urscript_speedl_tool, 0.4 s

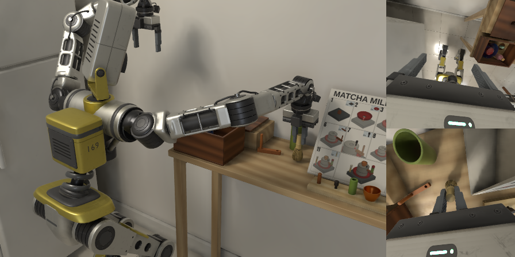R 369 645 1329, 8 99 11, 81 0 -59, 19. L -185 376 1628, 0 100 0, 77 0 -63, 110. Base. Camera 733, 0 41 91, 100 1 0

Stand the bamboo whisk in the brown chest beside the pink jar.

speedl(in_tool([0.028, -0.002, -0.217, 0.00, 0.00, 0.00]), a=5) # right
rq_move(233) # right
speedl(in_tool([0.000, 0.000, 0.000, 0.00, 0.00, 0.00]), a=5) # left
rq_move(0) # left
set_base([0.000, 0.000, 0.000])
